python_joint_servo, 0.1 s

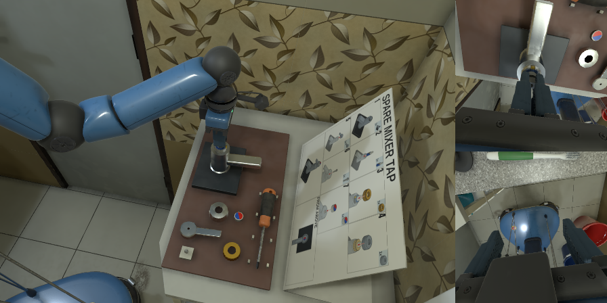R joints -20 9 105 0 -113 20, 454 -81 141, 0 0 -100, 0 -100 0, 94. L joints 29 21 86 0 -107 149, 500 450 139, 0 0 -100, -4 -100 0, 9. Torso joints 803. Base. Camera 583 -70 786, -7 60 -80, 99 16 3
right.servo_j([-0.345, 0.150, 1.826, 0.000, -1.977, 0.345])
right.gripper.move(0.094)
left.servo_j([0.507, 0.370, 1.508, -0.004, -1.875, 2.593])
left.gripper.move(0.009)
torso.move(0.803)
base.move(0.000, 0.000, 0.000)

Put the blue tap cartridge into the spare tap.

right.servo_j([-0.344, 0.147, 1.828, 0.000, -1.975, 0.345])
left.servo_j([0.507, 0.367, 1.516, -0.004, -1.880, 2.593])
left.gripper.move(0.036)
